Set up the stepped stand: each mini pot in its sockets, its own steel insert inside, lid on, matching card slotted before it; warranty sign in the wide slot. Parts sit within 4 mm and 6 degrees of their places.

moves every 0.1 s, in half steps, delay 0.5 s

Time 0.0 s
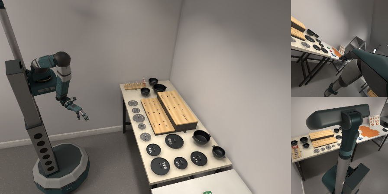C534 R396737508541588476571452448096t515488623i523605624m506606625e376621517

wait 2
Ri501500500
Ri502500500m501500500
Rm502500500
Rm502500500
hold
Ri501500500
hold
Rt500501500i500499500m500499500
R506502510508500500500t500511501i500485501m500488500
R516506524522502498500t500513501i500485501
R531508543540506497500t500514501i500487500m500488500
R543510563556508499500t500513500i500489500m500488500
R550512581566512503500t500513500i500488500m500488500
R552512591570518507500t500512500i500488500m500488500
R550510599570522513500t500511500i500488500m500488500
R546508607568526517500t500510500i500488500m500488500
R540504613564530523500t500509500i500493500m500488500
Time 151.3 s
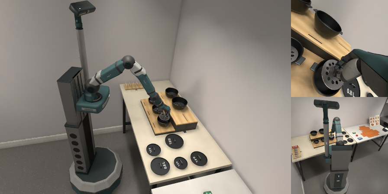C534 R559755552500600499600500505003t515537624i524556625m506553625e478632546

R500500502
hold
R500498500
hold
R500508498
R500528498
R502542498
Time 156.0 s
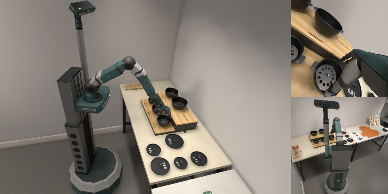C534 R559758552500600499600500505072t515487623i515605624m506544574e479634546

R472522393491494528500t500509500i500489500
R472524391493492528500t500508500i500488500
R472526391495492528500t500509500i500487500
R472526391499492528500t500509499i500494499
R470526393501492528500t500512499i500495499
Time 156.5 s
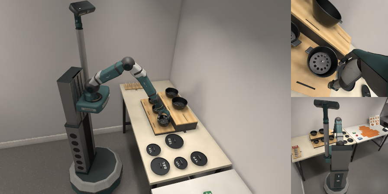C534 R554758537486599491599514507041t515507625i515583626m506544574e478633539

R470528393503492528500t500502499i500496499
R472528397504494526500t500499500i499500500
R476524414504494520500t500503500i500499500
R483516438504494514500t500504500
R491508468t500505500
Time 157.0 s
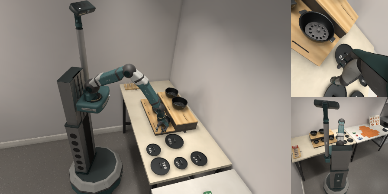C534 R546764508462591483591540512019t515521625i516566626m506544574e481640525

Rt500502500i500498500
R500498500500500500500t500500501i499501500
Rt500502500i500499500
Rt500501500i500501500
hold
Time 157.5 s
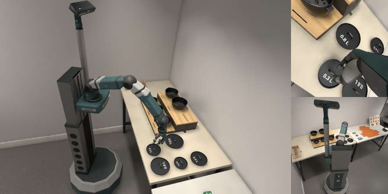C534 R539770484445582483580557519011t515528624i516564625m506544574e483654511

hold
R500512500500502500500
R500528498500504500500
R494538496500506500500
R484536494
R482530494500502500500
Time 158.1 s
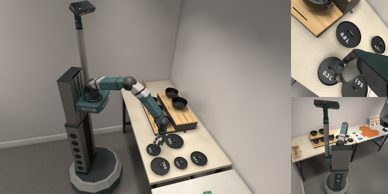C534 R538771483444581483579558520008t515530624i516563625m506544574e483654511

R486522496500502500500
R492512498
R496504498
hold
Rt500502500i499500501
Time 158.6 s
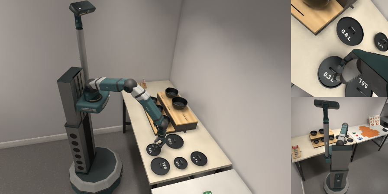C534 R537777483444581485580558517009t515530624i516563625m506544574e484658509

Rt500505500i500497501
Ri500497500
Rt500505500i501494500
Rt500505500i501494500
hold
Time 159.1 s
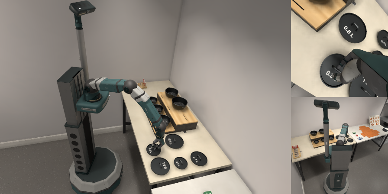C534 R535780482444581486580558516008t515530624i516563625m506544574e484660508

R500500500t500505500i500500499
Rt500505500
Rt500501499i500496499
Rt500504498i501492498m500500499
Rt501507497i502488497m500500497
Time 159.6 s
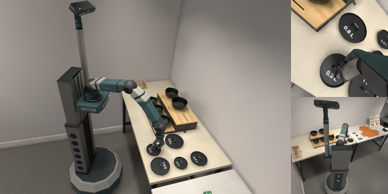C534 R535780482444581486580558516000t515536625i516558626m506544574e484660508

Rt501510497i502487496
Rm500500497
Rm500500497
Rm500500497
Rm500500497
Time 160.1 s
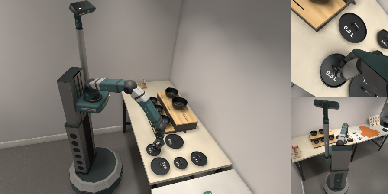C534 R535781482444581486580558516000t515540624i516556626m506544574e484660508

hold
Rm500500497
hold
R500482504m500500497
R500458508
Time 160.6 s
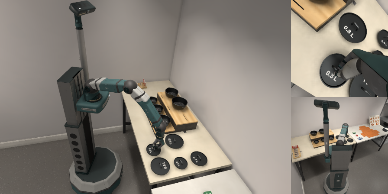C534 R535781482444581486580558516000t516540624i516555626m506544569e484660508

R504438526m500501497
R507426550
R509430574
R510442588500502500500
R510454596
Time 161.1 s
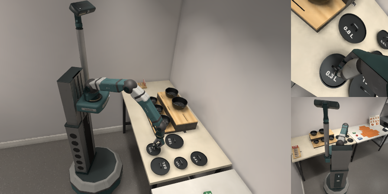C534 R535778482444581486580558516000t515540624i516556626m506544565e484659508

R512460600500500500500
R512468602
R512472602500500500500
R512476602500500498500
R512478604
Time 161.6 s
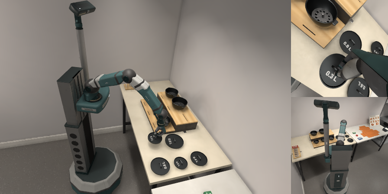C534 R537762499444582486580557516000t515540624i516556626m506545563e481644518

R510480606502498500500
R510484606
R512486604
R514486604502500498500
R512488606
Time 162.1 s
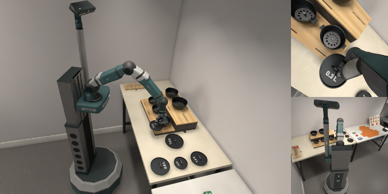C534 R540755526446583486581556517000t515540624i516556626m506545563e480637532

R512490606
R512494604
R512498604502502498500
R512502604
R512506604
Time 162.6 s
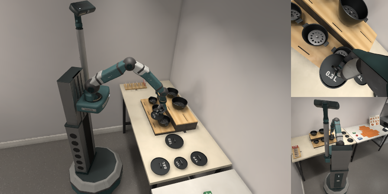C534 R543751555446583487581556518000t515540624i516556626m506545563e480636547

R510516584502502500500
R505524560
R503518532
R500506510
hold
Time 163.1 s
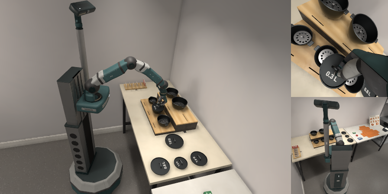C534 R546751583446583488581555519000t515540624i516556626m506545563e481640560

hold
hold
hold
hold
R502496498
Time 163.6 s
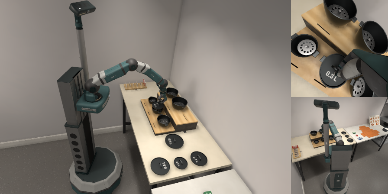C534 R547755594446583489581555518000t515540624i516556626m506545563e483647567

hold
R500496500
hold
hold
R500510500502504496500
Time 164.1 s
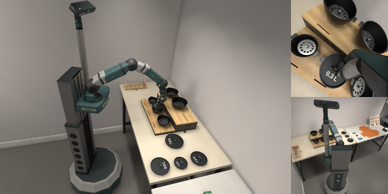C534 R547755594446584489582555518000t515540624i516556626m506545563e483646567

R498524500502508494500
R498524498
R500518498
R502514500
R500512500
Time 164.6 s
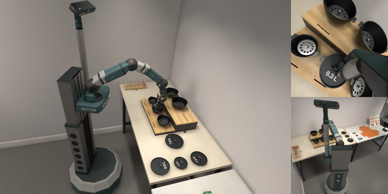C534 R548755594446584489582555518000t515540624i516556626m506545563e483646567

R498506500
hold
hold
R500500500500500500500t501505498i501495498
Rt500501500i500500501
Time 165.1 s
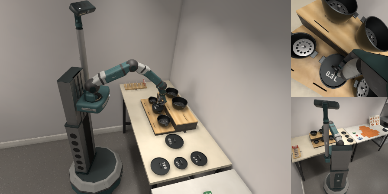C534 R548761594448585492583553516000t515540624i516556626m506545563e484648568

Rt500498500i500502500
R500496500t500496500i499504500
R506482500t500491500i499508499m500499503
R514464498t500491499i499509497m500499506
R512454478t500494500i499510496m500497506
R507458450498498500500t500498500i499505499m500499506
R505470420i500500501m500501504
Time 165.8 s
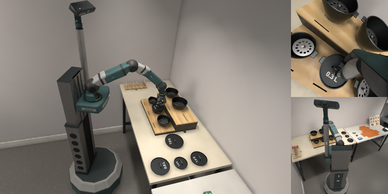C534 R548762594448585492584553516000t515538625i516557627m506545563e484649568

R504484400498496502500t500501500i500496501m500501504
R506496390498496502500
R506504388498496502500m500500502
R506510390498496502500m500500502
R506512390498496502500m500500501
